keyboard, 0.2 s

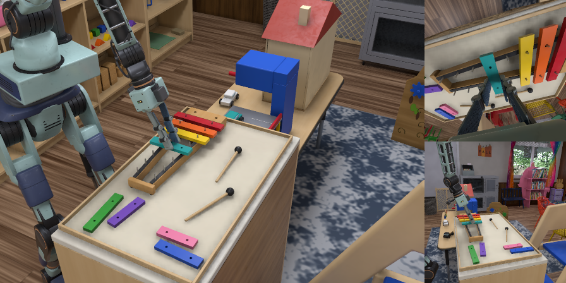R -123 807 1144, 37 91 -19, 46 0 89, 27. Camera 888, 0 58 81, 100 0 0

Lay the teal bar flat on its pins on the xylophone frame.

> f4 x9
